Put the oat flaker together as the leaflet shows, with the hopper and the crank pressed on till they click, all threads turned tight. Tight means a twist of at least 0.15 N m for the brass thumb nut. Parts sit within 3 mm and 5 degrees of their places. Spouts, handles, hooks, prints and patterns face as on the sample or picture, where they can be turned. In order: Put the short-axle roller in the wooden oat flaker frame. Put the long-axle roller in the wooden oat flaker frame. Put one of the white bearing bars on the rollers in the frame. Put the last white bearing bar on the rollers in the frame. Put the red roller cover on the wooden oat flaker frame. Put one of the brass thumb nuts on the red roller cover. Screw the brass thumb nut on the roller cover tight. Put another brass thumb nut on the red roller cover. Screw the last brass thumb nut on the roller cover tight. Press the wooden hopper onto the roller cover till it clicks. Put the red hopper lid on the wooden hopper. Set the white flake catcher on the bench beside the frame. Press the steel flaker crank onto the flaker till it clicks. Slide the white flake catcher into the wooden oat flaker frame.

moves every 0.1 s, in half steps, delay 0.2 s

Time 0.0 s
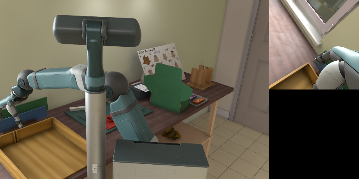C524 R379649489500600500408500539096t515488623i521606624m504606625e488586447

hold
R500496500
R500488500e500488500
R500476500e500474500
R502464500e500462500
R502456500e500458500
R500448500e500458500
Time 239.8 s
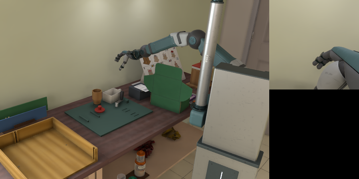C524 R478643664443582505467471590079t515499624i521594625m504594625e582577582

R442564437488492497500
R442564437488492497500
R442562439490492497500
R452552450492494497500
R465538462494496497500
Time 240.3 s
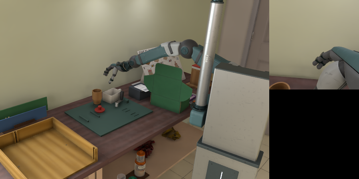C524 R464660648445583494460481590079t515499624i521594625m504594625e574587580

R477524473496498499500
R486514484
R495506493498500500500
hold
hold
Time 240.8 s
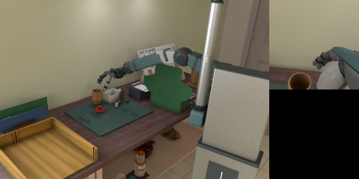C524 R456668640447584488457486589079t515499624i521594625m504594625e568597578

hold
hold
R490516497500498500500
R481532496
R479540496500498500500
R481534496
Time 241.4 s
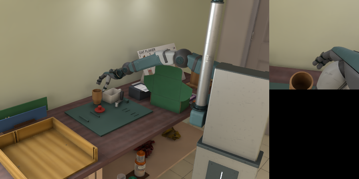C524 R454671639447584487457486589079t515499624i521594625m504594625e567602578

R485530496500498500500
R487526496
R490518497
R494512499
R498504500502500502500
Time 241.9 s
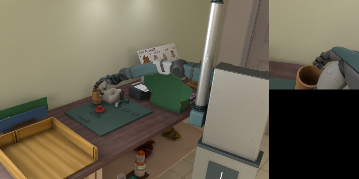C524 R450679638448584486455487589079t515499624i521594625m504594625e565613577

hold
R500498500500500500500
hold
hold
Rt500508500i500493500m500494500
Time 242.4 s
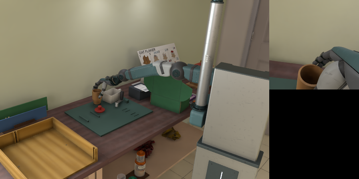C524 R450680638448584487455486588079t515499624i521594625m504594625e565616577

Rt500514500i500487500m500488500
Rt500513500i500487500m500488500
Rt500512500i500488500m500488500
Rt500499500i500501500m500488500
Rt500505500i500497500m499500500
Rt501518498i500491499m500499499
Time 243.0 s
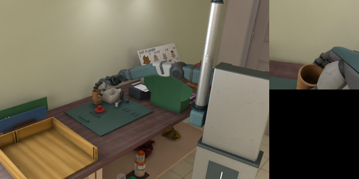C524 R450680638448584487455486588057t515510624i521583625m504582625e565616577

Rt502530496i499483498m500496499
Rt502531494i499481497m500491498
Rt502530494i499479497m500489498
hold
hold
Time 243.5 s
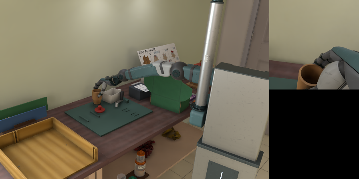C524 R450680638448584487455486588054t515512624i521582625m504581625e565616577

hold
R502474500
R504448501
R519432504
R539426507500504502500
R558422509500506502500
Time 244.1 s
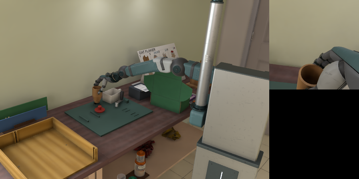C524 R451671639447584487456486589054t515512624i521581625m504581625e566606577

R572424511502506502500
R576424513502506502500
R578424515500508500500
R578424513500508500500
R576424513500508500500t501530494
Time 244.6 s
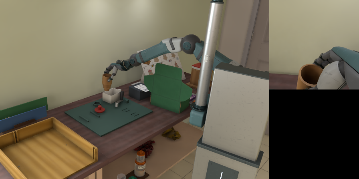C524 R468652642445583491461484591054t515512624i521581625m504581625e575580576

R576424513502508500500
R576426515502508502500
R576426515500510502500
R577424517500510500500
R576424515502510500500
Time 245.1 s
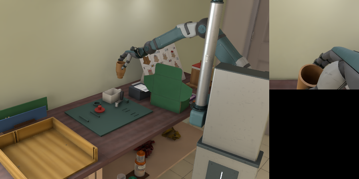C524 R489632646443582497469482593054t514512624i521581625m504581625e590559572

R574426513502510500500
R564438512502508500500
R548454510500506500500
R531472506500504500500
R517482504
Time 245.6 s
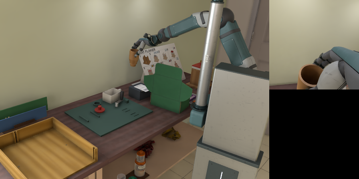C524 R508613649442581503477480595054t514512624i521581625m504581625e605546565

R508490503500502500500
hold
hold
hold
B503500496
B512500485
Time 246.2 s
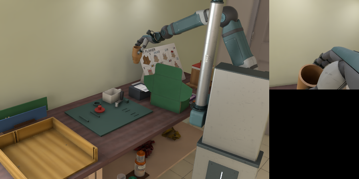C524 R511610650442581504479480596054t514512624i521581625m504581625e608543563

B525499469
R507500507 B537498453
B547498442
B553497435
R502500498 B554497431
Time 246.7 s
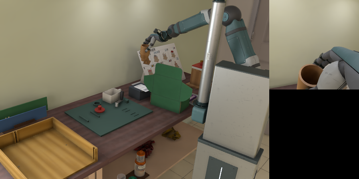C524 R528610668442581509488480597054t514512624i521581625m504581625e618543572

R504500500 B553497433
B549497439
B541498448
R498498498 B530499463
B518499479
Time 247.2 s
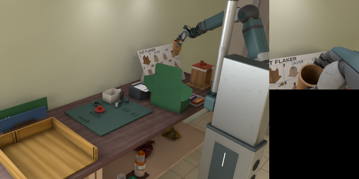C524 R587610711446581523512480597054t514512624i521581625m504581625e649543596

R496498497
R496498497
hold
hold
hold
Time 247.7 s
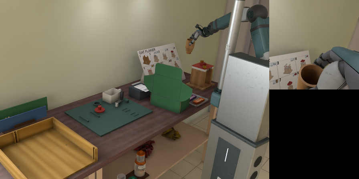C524 R605610720448581527519480596054t514512624i521581625m504581625e660543601

hold
hold
R531518522498506500500
R562538547496512499500
R574546557496514499500
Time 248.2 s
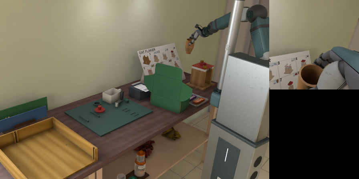C524 R605610720448581527519480596054t514512624i521581625m504581625e659543601

R574546557496514499500
R573544556496514499500
R575544555496514499500
R576544557496514500500
R573542556496514500500
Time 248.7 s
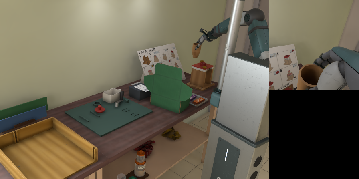C524 R623621735453583529530484594054t514512624i521581625m504581625e662550613

R562536545498510498500
R548528532498508498500
R533516522
R520508514500504500500
R511504505
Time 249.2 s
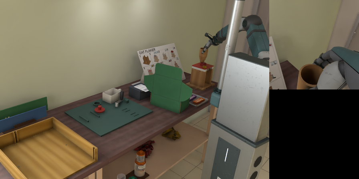C524 R640632748456584531540488591054t514512624i521581625m504581625e666559624

hold
hold
R502498500
hold
Rm502489498
